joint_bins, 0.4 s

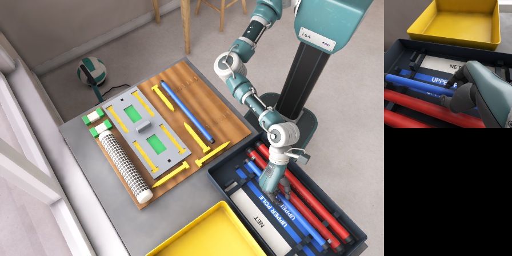R joints 66 4 -72 75 36 -65 104, 633 215 56, 3 63 -78, 93 -29 -21, 6, tips 16 32 124, 15 60 126, 7 45 63, -10 42 56, -22 42 51. Torso joints 597. Base. Camera 1013 168 1005, -38 -32 -87, -60 80 -3

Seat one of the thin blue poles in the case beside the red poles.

125 128 121 123 125 136 132 0 128 128 128 128 128 128 128 128 128 128 128 128 128 128 128 128 128 128 128
